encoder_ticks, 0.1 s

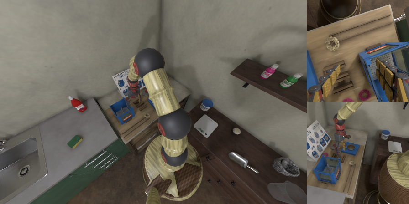R joints 15 16 33 91 11 45 -4, 565 -101 244, -3 14 -99, 32 94 13, 82. Torso joints 368. Base. Camera 32 141 1030, 44 -39 -81, -67 -75 0
2214,2232,2420,3081,2172,2555,1999,82,368,0,0,2048

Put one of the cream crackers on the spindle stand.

2275,2249,2438,3088,2197,2544,1997,82,368,0,0,2048
